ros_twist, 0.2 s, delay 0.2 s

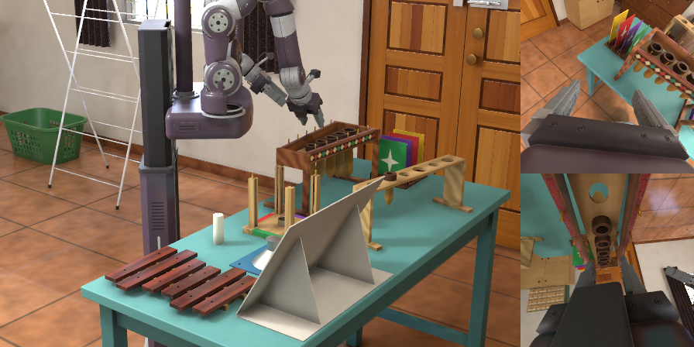R 336 -56 273, 34 56 -76, -86 51 -1, 46. L 266 298 259, 75 -10 -65, -9 -99 4, 94. Base. Camera 72 -2467 926, 4 95 -32, 100 -4 0

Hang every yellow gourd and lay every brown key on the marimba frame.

right_twist: {linear: {x: 0.002, y: 0.000, z: -0.001}, angular: {x: 0.00, y: 0.00, z: 0.00}}
right_gripper: {position: 0.046}
left_twist: {linear: {x: 0.000, y: 0.000, z: 0.000}, angular: {x: 0.00, y: 0.00, z: 0.00}}
left_gripper: {position: 0.094}
cmd_vel: {linear: {x: 0.000, y: 0.000}, angular: {z: 0.00}}
